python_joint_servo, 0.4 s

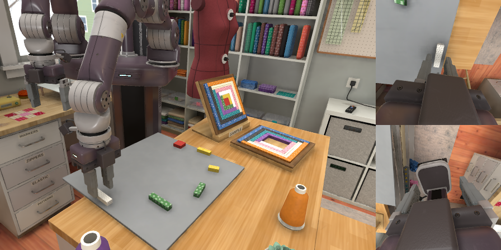R joints -18 2 45 107 0 27 18, 332 -104 861, 0 0 -100, 0 -100 0, 94. L joints -3 57 18 67 1 38 64, 538 151 749, 0 0 -100, 87 -48 0, 31. Torso joints 639. Base. Camera 967 407 1130, -90 -11 -41, -15 99 5
right.servo_j([-0.315, 0.041, 0.778, 1.863, -0.002, 0.469, 0.317])
right.gripper.move(0.094)
left.servo_j([-0.061, 1.001, 0.319, 1.163, 0.019, 0.667, 1.111])
left.gripper.move(0.031)
torso.move(0.639)
base.move(0.000, 0.000, 0.000)

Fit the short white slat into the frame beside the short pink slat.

left.servo_j([-0.060, 1.046, 0.323, 1.136, 0.020, 0.643, 1.109])
